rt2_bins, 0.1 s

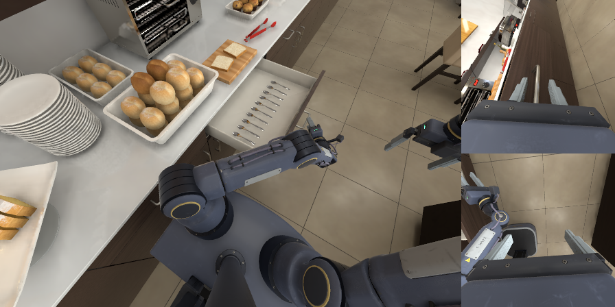R 505 -305 303, 0 0 -100, 0 -100 0, 110. L 686 -25 58, 82 52 -23, 0 -41 -91, 44. Camera 28 32 772, 38 24 -89, 53 -85 0

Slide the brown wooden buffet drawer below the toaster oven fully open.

0 128 128 128 128 128 128 0 117 121 132 128 128 128 154
